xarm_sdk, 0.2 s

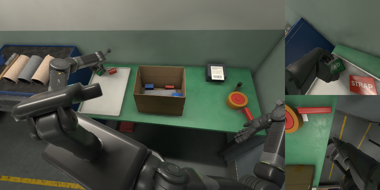R 433 -407 153, 4 90 -43, -22 -42 -88, 27, tips 56 104 75, 26 141 100, 4 150 106, -18 145 98, -40 123 85. L 533 560 39, 0 0 -100, -18 -98 0, 54, tips 15 -13 125, 20 -81 125, 4 -83 126, -13 -83 122, -27 -83 111. Base. Camera -4 -224 945, 42 33 -84, 46 -88 -12
right.set_servo_cartesian([432.7, -407.4, 152.8, -116.1, 10.4, -7.4])
right.set_gripper_position(238)
right.move_thumb(55.9, 103.7, 74.6)
right.move_index(26.3, 141.3, 99.8)
right.move_middle(4.3, 150.0, 106.4)
right.move_ring(-17.6, 145.0, 97.7)
right.move_little(-39.5, 123.0, 85.1)
left.set_servo_cartesian([533.1, 559.8, 38.7, 179.9, 0.3, -10.3])
left.set_gripper_position(475)
left.move_thumb(15.4, -13.2, 124.6)
left.move_index(20.5, -81.0, 125.3)
left.move_middle(4.1, -82.8, 125.6)
left.move_ring(-12.7, -82.9, 121.7)
left.move_little(-26.8, -83.1, 110.6)
base.move(0.0, 0.0, 0.0)

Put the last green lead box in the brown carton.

right.set_servo_cartesian([432.6, -407.3, 152.9, -116.1, 10.5, -7.4])
right.set_gripper_position(240)
right.move_index(26.5, 143.9, 96.0)
right.move_middle(4.3, 153.2, 102.1)
right.move_ring(-17.9, 144.8, 97.8)
right.move_little(-39.5, 122.5, 85.2)
left.set_servo_cartesian([533.0, 559.8, 27.6, 180.0, 0.2, -10.3])
left.set_gripper_position(444)
left.move_thumb(15.3, -14.1, 124.5)
left.move_index(20.5, -80.6, 125.3)
left.move_middle(4.1, -81.5, 125.6)
left.move_ring(-12.7, -82.5, 121.7)
left.move_little(-27.5, -84.5, 109.3)
base.move(-0.1, 0.1, 0.0)
